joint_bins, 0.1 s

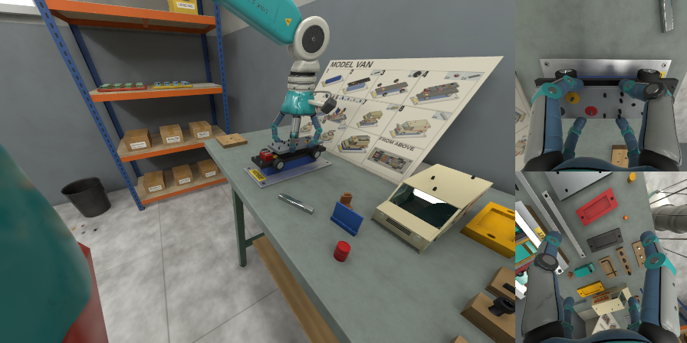R joints 77 76 -53 126 106 -98 -21, 354 -276 254, 0 0 -100, 0 100 0, 126, tips 0 -73 123, 72 0 123, 0 72 123, -72 0 123. L joints 92 52 -107 82 -73 62 -112, 528 270 77, 0 0 -100, -90 -43 0, 68, tips 0 40 122, 40 0 122, 0 -41 122, -40 0 122. Torso joints 487. Base. Head 42 32. Camera 143 60 252, 63 56 -53, 66 -75 0

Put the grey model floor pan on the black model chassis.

128 128 128 128 128 128 128 255 128 128 128 128 128 128 128 128 128 128 128 128 128 128 128 129 127 127 129 107 128 128 128 128 128 128 128 128 128 128 128 128 128 128 128 128 128 128
